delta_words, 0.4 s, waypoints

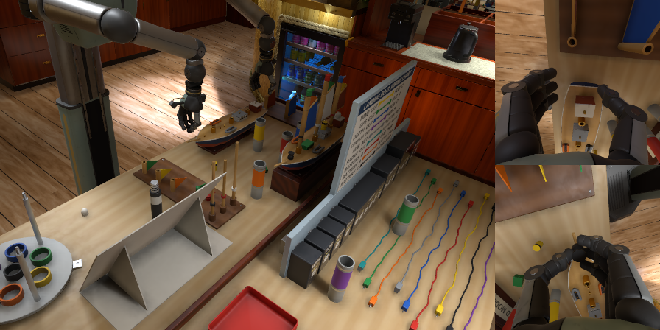R -173 748 1309, -10 99 3, -67 -9 73, 12, tips 0 -14 144, 23 8 145, 0 16 147, -23 10 144. L 133 752 1735, 2 100 5, 79 1 -62, 63, tips 0 41 145, 23 -40 146, 0 -40 147, -23 -39 146. Base. Camera 1726, 4 57 82, 100 -7 0

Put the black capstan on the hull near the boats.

R right 49 down 18 away 61 ccw 1 close 12t500505498i500500500m500490496r500500500 L away 1 open 1t500501500i500500500m500500500r500500500 B500500500
